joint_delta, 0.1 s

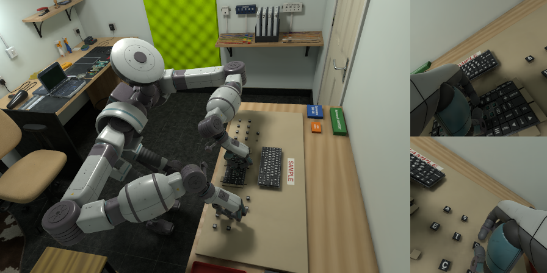R joints 100 90 -58 123 68 -67 44, 645 -472 32, 0 0 -100, 99 -12 0, 5, tips 24 40 134, 27 77 135, 9 54 93. L joints 132 9 -90 109 59 -97 102, 646 -207 29, -1 0 -100, -100 -6 1, 1, tips 24 -43 133, 27 -72 135, 9 -56 79. Torso joints 270. Camera 780 -1047 964, -24 72 -65, 97 21 -11

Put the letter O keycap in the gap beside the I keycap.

R496496498497494504502501t500499500i500500500m500500499 L497500497502496500503499t500496498i500503498m500501501
